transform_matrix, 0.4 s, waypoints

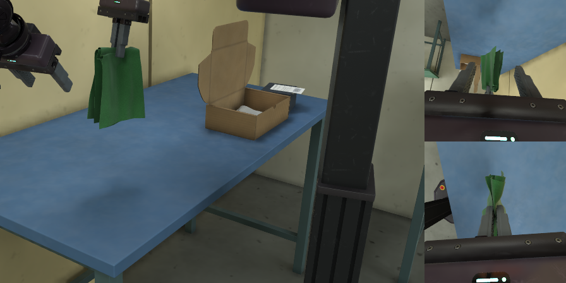R 426 -36 316, 7 23 -97, 96 -28 0, 5. L 432 243 314, 0 -72 -70, 100 0 0, 64. Base. Camera -65 1013 560, 22 -90 -37, -96 -26 5
right matrix: 0.274 0.959 0.067 0.426 0.930 -0.283 0.233 -0.036 0.243 -0.001 -0.970 0.316; gripper: 0.005
left matrix: 0.002 1.000 0.000 0.432 0.695 -0.001 -0.719 0.243 -0.719 0.002 -0.695 0.314; gripper: 0.064
base: 0.000 0.000 0.000

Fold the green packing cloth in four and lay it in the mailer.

right matrix: 0.267 0.961 0.072 0.426 0.931 -0.277 0.237 -0.036 0.247 0.003 -0.969 0.317; gripper: 0.000
left matrix: 0.009 1.000 -0.002 0.432 0.695 -0.008 -0.719 0.243 -0.719 0.005 -0.695 0.314
base: -0.007 -0.013 -0.006
